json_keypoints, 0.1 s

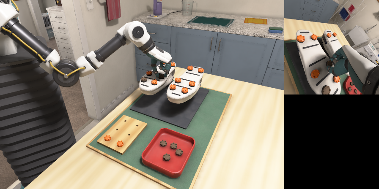R 561 -362 1014, -1 0 -100, 91 -41 0, 9, tips 15 29 124, 15 63 125, 7 45 62, -10 43 56, -22 41 51. Base. Camera 150 -1042 1445, 35 75 -56, 90 -44 -4
{"arm": {"points": [561.9, -362.2, 1134.2, 547.8, -356.3, 1014.2, 574.7, -368.3, 1014.1], "thumb": [14.5, 29.3, 124.0], "index": [15.2, 62.7, 125.2], "middle": [6.5, 44.9, 62.4], "ring": [-10.0, 43.3, 55.7], "little": [-21.7, 41.4, 51.1]}, "base": [0.0, 0.0, 0.000]}

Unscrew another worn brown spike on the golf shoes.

{"arm": {"points": [561.5, -361.6, 1134.5, 551.0, -362.0, 1014.5, 571.0, -361.5, 1014.5], "thumb": [15.4, 43.0, 120.0], "index": [17.8, 47.4, 120.0], "middle": [6.4, 44.4, 62.7], "ring": [-10.2, 43.6, 55.5], "little": [-21.2, 40.9, 51.6]}, "base": [0.1, -0.1, 0.000]}
